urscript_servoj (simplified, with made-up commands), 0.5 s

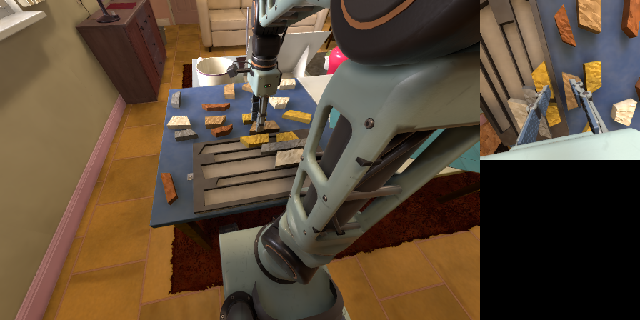R joints -33 3 -36 110 2 68 83, 415 -16 881, 0 0 -100, 100 4 0, 49. Torso joints 126. Base. Camera -8 122 1252, 58 -10 -81, -18 -98 0
servoj([-0.5699, 0.0457, -0.6309, 1.9135, 0.0309, 1.1904, 1.4539])
rq_move(165)
set_torso([0.126])
set_base([0.000, 0.000, 0.0000])

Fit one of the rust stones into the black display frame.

servoj([-0.3334, 0.4789, -0.6813, 1.4262, 0.3024, 1.3404, 1.0212])
